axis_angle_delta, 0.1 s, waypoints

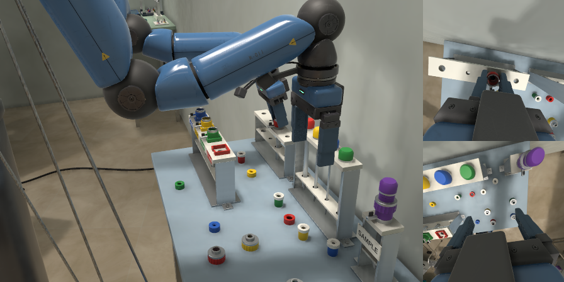R 519 -276 248, 0 0 -100, 0 -100 0, 94. L 619 106 138, 30 1 -95, 1 -100 0, 29. Base. Camera 192 -887 584, 20 88 -43, 97 -24 -4

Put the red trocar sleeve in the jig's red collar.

left position: 0.0 0.0 0.6; rotation: -0.57 -0.12 -0.81 0.4; gripper: 0.0
base: 0.0 0.0 0.0
